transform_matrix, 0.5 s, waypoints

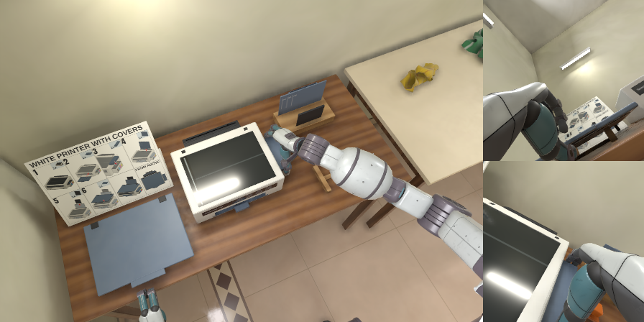R 757 -104 89, 9 12 -99, 100 -5 8, 119, tips 22 -25 145, 30 140 148, 6 140 149. L 506 518 72, 96 -5 -27, -27 1 -96, 16, tips 21 -9 153, 29 -44 130, 7 -47 128. Base. Camera 241 283 1251, 42 -19 -89, -44 -90 -1
right matrix: 0.041 0.995 0.088 0.757 0.992 -0.051 0.120 -0.104 0.123 0.082 -0.989 0.089; gripper: 0.119; thumb: 0.022 -0.025 0.145; index: 0.030 0.140 0.148; middle: 0.006 0.140 0.149
left matrix: -0.055 -0.268 0.962 0.506 -0.998 0.013 -0.054 0.518 0.002 -0.963 -0.268 0.072; gripper: 0.016; thumb: 0.021 -0.009 0.153; index: 0.029 -0.044 0.130; middle: 0.007 -0.047 0.128
base: 0.000 0.000 0.000

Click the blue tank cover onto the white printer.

right matrix: 0.043 0.996 0.084 0.758 0.992 -0.053 0.118 -0.105 0.121 0.078 -0.990 0.093; thumb: 0.022 0.004 0.152; index: 0.029 0.117 0.154; middle: 0.007 0.127 0.151
left matrix: -0.055 -0.266 0.962 0.508 -0.998 0.013 -0.054 0.518 0.002 -0.964 -0.266 0.074
